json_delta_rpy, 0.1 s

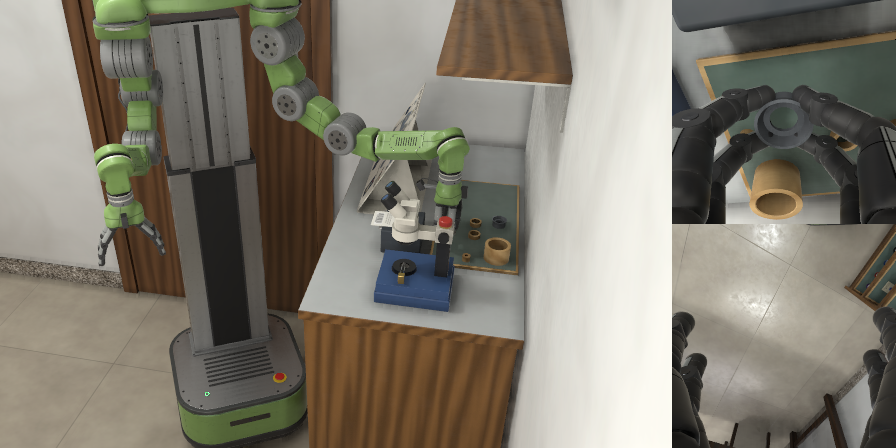R 373 -267 125, 0 0 -100, 0 100 0, 126, tips 18 -74 147, 18 74 147, -18 74 147, -18 -74 147. L 444 570 74, 2 3 -100, -78 63 0, 11, tips 19 13 146, 18 -14 145, -18 -14 145, -18 15 145. Base. Camera 1938 -200 1155, -81 24 -54, 29 96 -1

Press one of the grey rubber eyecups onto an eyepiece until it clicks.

{"left": {"position": {"x": 2.8, "y": -6.6, "z": 22.8}, "rotation": {"roll": 1.3, "pitch": -0.6, "yaw": 0.5}, "grip": 0.00}}
